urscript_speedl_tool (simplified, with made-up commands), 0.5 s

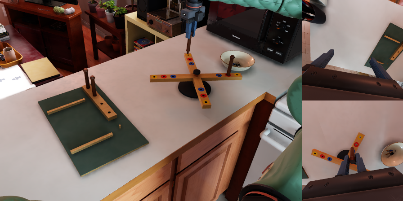R 188 535 1154, 0 100 0, 73 0 68, 20. L -518 411 586, 0 100 0, 73 0 69, 110. Camera 1655, 1 62 78, 100 -2 0

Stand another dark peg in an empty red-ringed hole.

right: speedl(in_tool([-0.003, 0.030, 0.031, 0.00, 0.00, 0.00]), a=5)
right: rq_move(231)
left: speedl(in_tool([0.001, 0.001, 0.000, 0.00, 0.00, 0.00]), a=5)
left: rq_move(0)
